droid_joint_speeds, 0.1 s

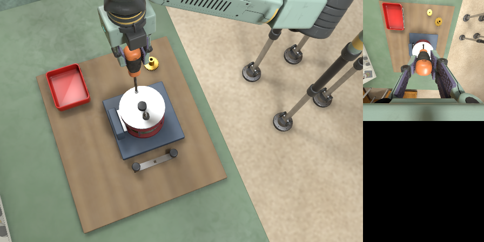R joints -35 121 88 57 -116 -108 -112, 814 30 1074, 0 1 -100, -100 7 0, 31. Torso joints 588. Base. Camera 941 377 1752, -21 -25 -95, -88 48 7

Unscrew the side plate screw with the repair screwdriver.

[0.00, 0.08, 0.16, -0.01, -0.14, 0.10, -1.98, 1.00, 0.007, 0.000, 0.000, 0.00]
